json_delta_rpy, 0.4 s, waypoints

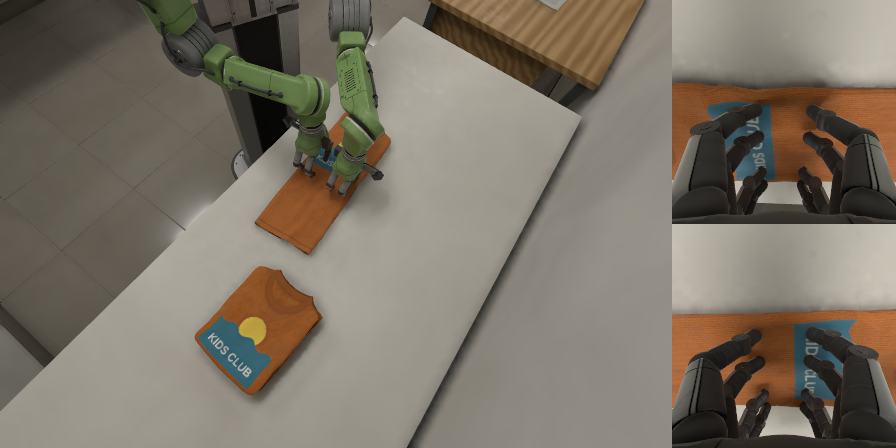R 339 -23 836, 6 3 -100, -46 89 0, 48, tips 18 -32 146, 18 32 146, -18 32 146, -18 -31 146. L 432 24 834, -6 -3 -100, 45 -89 0, 48, tips 18 32 147, 18 -32 146, -18 -32 147, -18 32 147. Base. Camera 776 -266 1622, -28 24 -93, 49 87 8

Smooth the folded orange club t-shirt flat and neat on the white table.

{"right": {"position": {"x": 0.5, "y": 0.4, "z": -11.8}, "rotation": {"roll": 0.1, "pitch": 0.0, "yaw": -0.4}, "index": {"index_x": 0.0, "index_y": 0.1, "index_z": -0.1}, "middle": {"middle_x": 0.0, "middle_y": 0.1, "middle_z": -0.1}, "ring": {"ring_x": 0.0, "ring_y": -0.1, "ring_z": -0.1}}, "left": {"position": {"x": -0.2, "y": -0.8, "z": -13.1}, "rotation": {"roll": -0.1, "pitch": -0.1, "yaw": 0.0}, "thumb": {"thumb_x": 0.0, "thumb_y": -0.2, "thumb_z": 0.4}, "index": {"index_x": 0.0, "index_y": -0.4, "index_z": 0.1}, "middle": {"middle_x": 0.0, "middle_y": 0.2, "middle_z": 0.2}, "ring": {"ring_x": 0.0, "ring_y": -0.2, "ring_z": 0.1}}}
